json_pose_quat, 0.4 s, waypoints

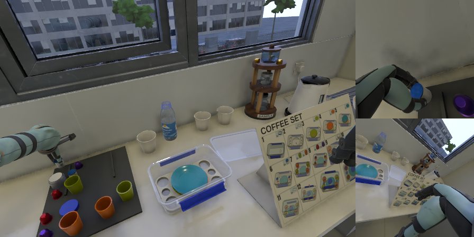R 364 -77 1138, 0 0 -100, 100 0 0, 81, tips 13 -10 103, 18 89 104, 3 90 105. L 488 756 811, 0 0 -100, -21 -98 0, 24, tips 12 -21 104, 18 -58 106, 4 -56 105. Base. Camera 208 38 1297, 78 36 -51, 37 -92 -9
{"right": {"position": [0.364, -0.077, 1.138], "rotation": [0.001, 0.708, 0.707, -0.002], "gripper": 0.081, "thumb": [0.013, -0.010, 0.103], "index": [0.018, 0.089, 0.104], "middle": [0.003, 0.090, 0.105]}, "left": {"position": [0.488, 0.756, 0.811], "rotation": [0.000, 0.995, -0.104, 0.000], "gripper": 0.024, "thumb": [0.012, -0.021, 0.104], "index": [0.018, -0.058, 0.106], "middle": [0.004, -0.056, 0.105]}, "base": [0.000, 0.000, 0.000]}

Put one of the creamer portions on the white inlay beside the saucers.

{"right": {"position": [0.363, -0.078, 1.138]}, "left": {"position": [0.510, 0.677, 0.857], "rotation": [-0.004, 0.987, -0.162, 0.000], "gripper": 0.009, "thumb": [0.013, -0.028, 0.103], "index": [0.018, -0.052, 0.105], "middle": [0.004, -0.053, 0.104]}}
